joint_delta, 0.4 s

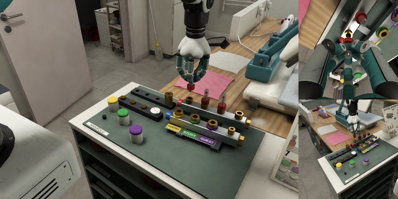R joints 6 49 80 0 51 -164, 690 -71 162, 0 0 -100, -92 38 0, 8, tips 0 -12 145, 11 -4 145, 7 10 145, -7 10 145, -11 -4 145. Torso joints 844. Base. Camera 40 -318 538, 69 46 -56, 53 -85 -3

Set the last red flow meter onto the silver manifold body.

R499522500500478502510t500521485i469510474m481475475r519474474l531511474 B500500500
